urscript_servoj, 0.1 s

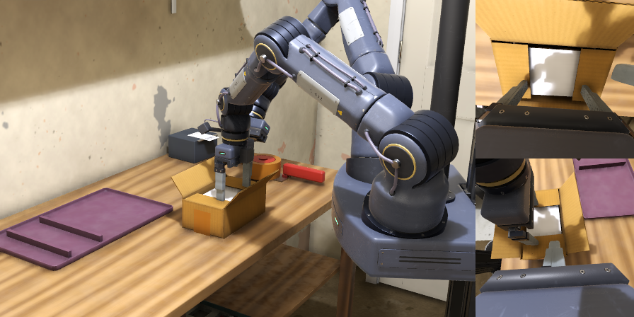R joints 66 34 33 111 7 34 -109, 410 -323 126, 30 54 -79, 87 -49 0, 0. L joints -43 77 11 66 -30 57 38, 405 -224 87, 0 0 -100, -49 -87 0, 110. Torso joints 585. Base. Camera 339 1385 691, 3 -95 -31, -100 -4 2
servoj([1.1465, 0.5942, 0.5728, 1.9318, 0.1272, 0.5977, -1.8966]) # right
rq_move(255) # right
servoj([-0.7431, 1.3470, 0.1958, 1.1496, -0.5251, 0.9869, 0.6637]) # left
rq_move(1) # left
set_torso([0.585])
set_base([0.000, 0.000, 0.0000])

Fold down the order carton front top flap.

servoj([1.1110, 0.5525, 0.5748, 1.8254, 0.1266, 0.7319, -1.8436]) # right
rq_move(254) # right
servoj([-0.7421, 1.3502, 0.1965, 1.1477, -0.5246, 0.9850, 0.6622]) # left
rq_move(0) # left
set_base([0.000, 0.000, 0.0001])
